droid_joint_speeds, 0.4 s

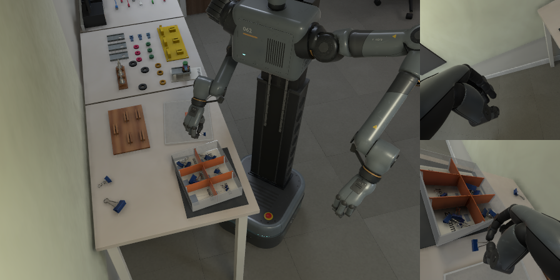R joints -49 11 -24 131 -12 -47 17, 296 -202 76, -3 6 -100, 100 -2 -3, 0, tips 17 36 108, 24 53 109, 6 45 65, -13 42 58. L joints 29 117 -60 119 111 -17 -11, 462 470 261, -1 -1 -100, -96 28 1, 15, tips 17 -31 123, 25 -63 125, 6 -63 125, -13 -41 67. Torso joints 782. Base. Camera 1275 521 1383, -56 -37 -74, -53 85 -3

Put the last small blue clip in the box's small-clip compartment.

[0.78, 0.08, -0.67, -0.48, -0.75, -0.49, 1.00, 1.00, 0.000, 0.000, 0.000, 0.000, 0.000, 0.000, 0.000, 0.000, 0.000, 0.000, 0.000, 0.000, 0.00, 0.00, 0.00, -0.01, 0.01, 0.00, -0.01, 0.84, 0.000, 0.000, 0.000, 0.000, 0.000, 0.000, 0.000, 0.000, 0.000, 0.000, 0.000, 0.000, 0.000, 0.000, 0.000, 0.000]
